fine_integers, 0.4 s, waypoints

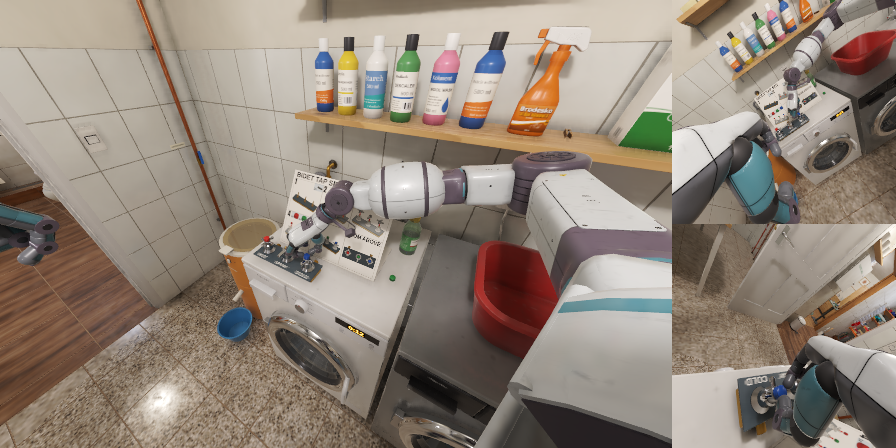R 676 -295 87, 22 -9 -97, 37 93 0, 4, tips 25 40 134, 27 72 135, 9 56 78. L 581 179 399, 0 0 -100, -35 94 0, 28, tips 24 -24 133, 25 -92 135, 9 -54 93. Base. Head -37 37. Camera 178 -52 623, 64 -48 -60, -60 -80 0
67627,-29523,8705,5455,28535,-637,427,2495,3969,13393,2689,7246,13483,869,5625,7822,58058,17926,39863,5571,-30889,-51,2830,2402,-2428,13347,2464,-9162,13485,856,-5435,9251,0,0,0,-6411,6434

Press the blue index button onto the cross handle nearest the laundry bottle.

67500,-29495,8772,5643,28534,-740,766,2507,3679,13420,2710,7449,13481,871,5560,7879,58175,18008,39913,5437,-30987,-94,2914,2410,-2430,13348,2438,-9173,13561,858,-5470,9222,-11,-19,2,-6237,6393
